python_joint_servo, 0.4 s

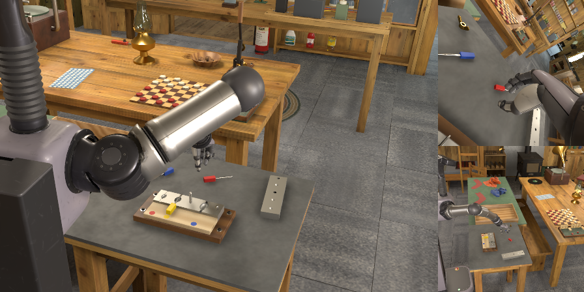R joints 126 43 27 111 55 36 -90, 526 -188 90, -1 0 -100, 100 -6 -1, 26, tips 12 20 104, 20 59 105, 5 58 105, -8 33 55. Torso joints 816. Base. Camera -605 -501 816, 85 20 -49, 24 -97 3
arm.servo_j([2.198, 0.756, 0.478, 1.940, 0.953, 0.635, -1.573])
arm.gripper.move(0.026)
arm.move_thumb(0.012, 0.020, 0.104)
arm.move_index(0.020, 0.059, 0.105)
arm.move_middle(0.005, 0.058, 0.105)
arm.move_ring(-0.008, 0.033, 0.055)
torso.move(0.816)
base.move(0.000, 0.000, 0.000)

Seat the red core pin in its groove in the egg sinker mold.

arm.servo_j([2.210, 0.531, 0.225, 1.707, 1.322, 0.089, -2.080])
